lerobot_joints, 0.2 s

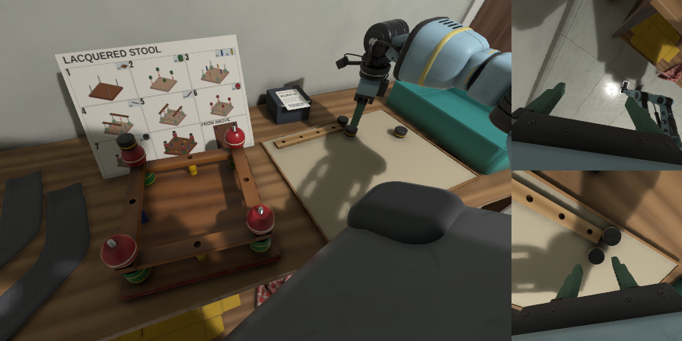R joints 110 80 -80 71 -92 90 -34, 459 -650 78, 0 -1 -100, 44 -90 1, 53. L joints -16 72 69 118 89 -115 12, 303 548 156, 0 0 -100, 0 -100 0, 110. Torso joints 367. Base. Head -39 47. Camera 190 -50 468, 53 -43 -73, -63 -78 0
{"right_j1.pos": 109.8, "right_j2.pos": 79.7, "right_j3.pos": -79.6, "right_j4.pos": 71.4, "right_j5.pos": -92.1, "right_j6.pos": 89.6, "right_j7.pos": -34.3, "right_grip.pos": 48, "left_j1.pos": -15.9, "left_j2.pos": 71.9, "left_j3.pos": 68.9, "left_j4.pos": 118.1, "left_j5.pos": 88.6, "left_j6.pos": -114.7, "left_j7.pos": 12.2, "left_grip.pos": 100, "t1.pos": 366.9, "forward.pos": 0.0, "left.pos": 0.0, "turn_left.pos": 0.0, "pan.pos": -38.9, "tilt.pos": 46.9}

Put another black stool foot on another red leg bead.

{"right_j1.pos": 109.3, "right_j2.pos": 79.5, "right_j3.pos": -83.4, "right_j4.pos": 71.1, "right_j5.pos": -90.8, "right_j6.pos": 85.6, "right_j7.pos": -34.3, "right_grip.pos": 48, "left_j1.pos": -15.9, "left_j2.pos": 71.9, "left_j3.pos": 68.9, "left_j4.pos": 118.0, "left_j5.pos": 88.6, "left_j6.pos": -114.7, "left_j7.pos": 12.2, "left_grip.pos": 100, "t1.pos": 366.6, "forward.pos": -0.1, "left.pos": -0.1, "turn_left.pos": 0.0, "pan.pos": -38.9, "tilt.pos": 46.9}
